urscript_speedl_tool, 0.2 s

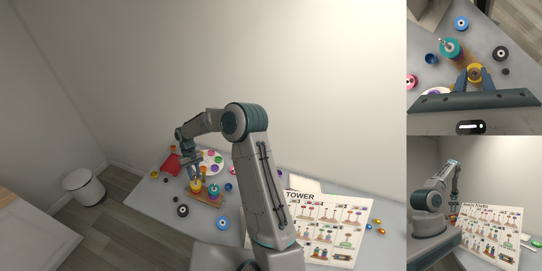R -40 634 432, 21 89 -41, -89 0 -46, 29. Base. Camera 780, 0 65 76, 100 0 0

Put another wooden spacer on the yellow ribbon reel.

speedl(in_tool([-0.023, -0.002, 0.058, 0.00, 0.00, 0.00]), a=5)
rq_move(255)
set_base([0.000, 0.000, 0.00])
